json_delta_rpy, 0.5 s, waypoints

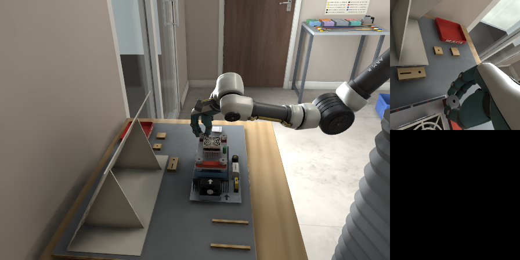R 536 -401 953, -1 0 -100, 51 -86 -1, 16, tips 16 32 124, 23 62 125, 6 63 125, -10 40 64, -22 40 58. Base. Camera 703 396 1466, -15 -84 -52, -98 19 -2

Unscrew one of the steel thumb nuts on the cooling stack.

{"arm": {"position": {"x": -1.4, "y": -1.2, "z": 0.0}, "rotation": {"roll": 0.1, "pitch": -0.8, "yaw": 60.0}, "grip": 0.00, "thumb": {"thumb_x": -0.2, "thumb_y": 13.3, "thumb_z": -4.3}, "index": {"index_x": -0.5, "index_y": -4.3, "index_z": -1.2}, "middle": {"middle_x": -0.7, "middle_y": -5.5, "middle_z": -2.6}, "ring": {"ring_x": 0.1, "ring_y": 0.0, "ring_z": -5.4}, "little": {"little_x": 0.8, "little_y": 0.4, "little_z": -3.9}}, "base": {"forward": -0.1, "left": -0.1, "turn_left": 0.0}}
